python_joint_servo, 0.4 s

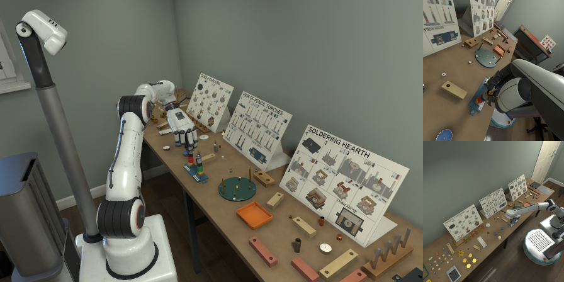R joints -67 43 62 -70 130 94, 383 505 128, 1 1 -100, 28 -96 -1, 11, tips 19 49 176, 34 86 178, 9 77 177, -14 59 80, -31 59 73. Torso joints 457. Base. Camera 153 -734 827, 24 85 -48, 95 -30 -7
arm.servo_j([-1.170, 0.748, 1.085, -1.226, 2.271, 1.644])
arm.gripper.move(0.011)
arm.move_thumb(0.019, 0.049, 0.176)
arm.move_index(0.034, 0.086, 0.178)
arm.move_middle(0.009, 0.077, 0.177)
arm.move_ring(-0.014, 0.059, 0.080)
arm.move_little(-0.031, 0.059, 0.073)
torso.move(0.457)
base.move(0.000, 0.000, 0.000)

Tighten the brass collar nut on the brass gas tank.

arm.servo_j([-1.180, 0.712, 1.146, -1.205, 2.177, 1.630])
arm.gripper.move(0.000)
arm.move_thumb(0.021, 0.056, 0.174)
arm.move_index(0.033, 0.082, 0.177)
arm.move_middle(0.009, 0.074, 0.176)
arm.move_ring(-0.015, 0.060, 0.080)
arm.move_little(-0.030, 0.059, 0.072)
